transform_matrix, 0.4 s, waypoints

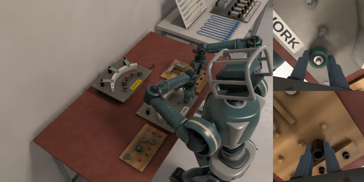R 437 -341 28, 0 0 -100, -24 -97 0, 22. L 338 -102 27, 0 0 -100, 78 -63 0, 35. Base. Camera -215 813 1239, 51 -45 -74, -69 -72 -3
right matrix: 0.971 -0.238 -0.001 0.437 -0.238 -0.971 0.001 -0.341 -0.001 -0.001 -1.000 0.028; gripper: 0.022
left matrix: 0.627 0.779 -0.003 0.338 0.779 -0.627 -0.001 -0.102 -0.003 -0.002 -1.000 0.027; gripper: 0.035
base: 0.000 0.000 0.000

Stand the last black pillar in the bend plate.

right matrix: 0.971 -0.238 0.000 0.438 -0.238 -0.971 0.002 -0.342 -0.001 -0.002 -1.000 0.028; gripper: 0.000
left matrix: 0.626 0.779 -0.003 0.338 0.779 -0.626 -0.001 -0.102 -0.003 -0.002 -1.000 0.026; gripper: 0.050
